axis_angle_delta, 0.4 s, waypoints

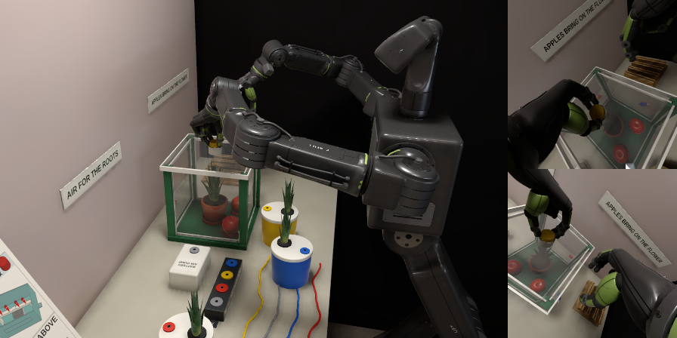R 507 -311 337, 1 1 -100, 99 17 1, 57, tips 15 11 125, 24 82 125, 6 83 125, -10 40 66, -21 39 60. L 554 -160 299, -12 -19 -98, -88 48 1, 26, tips 14 -24 125, 24 -66 126, 5 -64 125, -10 -43 56, -22 -42 51. Base. Camera 194 1058 835, 17 -88 -44, -98 -20 2

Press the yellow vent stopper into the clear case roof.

right position: 0.0 0.0 0.0; thumb: 0.0 0.0 0.0; index: 0.0 0.1 0.0; middle: 0.0 0.0 0.0; ring: 0.0 0.0 0.0; little: 0.0 0.0 0.0
left position: 0.0 0.0 0.0; rotation: 0.42 0.91 0.02 0.2; gripper: 5.0; thumb: 0.1 0.9 -0.1; index: -0.1 -1.2 -0.1; middle: 0.0 -1.4 0.0; ring: 0.0 0.1 0.3; little: 0.1 0.3 0.3
base: 0.0 0.0 0.0
